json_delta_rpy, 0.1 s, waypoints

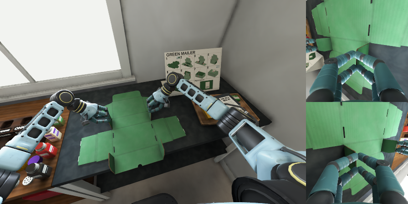R 556 -121 86, 0 57 -82, -1 82 57, 0, tips 19 -3 129, 19 7 130, -19 7 131, -19 -3 129. L 554 125 83, 0 -57 -82, -1 82 -57, 0, tips 18 0 128, 19 -10 132, -19 -6 131, -19 5 130. Base. Head -15 47. Camera 127 -21 613, 66 -18 -73, -26 -97 0

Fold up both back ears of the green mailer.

{"right": {"position": {"x": -0.3, "y": 53.7, "z": -23.4}, "rotation": {"roll": 0.0, "pitch": 0.1, "yaw": -0.1}, "thumb": {"thumb_x": 0.0, "thumb_y": 6.9, "thumb_z": -3.0}, "index": {"index_x": 0.0, "index_y": -17.1, "index_z": -9.0}, "middle": {"middle_x": 0.0, "middle_y": -19.2, "middle_z": -10.4}, "ring": {"ring_x": 0.0, "ring_y": 14.0, "ring_z": -7.3}}, "left": {"position": {"x": 0.6, "y": -52.9, "z": -22.3}, "rotation": {"roll": 0.0, "pitch": -0.1, "yaw": 0.1}, "grip": 0.01, "thumb": {"thumb_x": 0.0, "thumb_y": -0.5, "thumb_z": -0.5}, "index": {"index_x": 0.0, "index_y": 11.4, "index_z": -5.4}, "middle": {"middle_x": 0.0, "middle_y": 7.8, "middle_z": -4.5}, "ring": {"ring_x": 0.0, "ring_y": -6.9, "ring_z": -3.4}}, "head": {"pan": 0.5, "tilt": 0.0}}
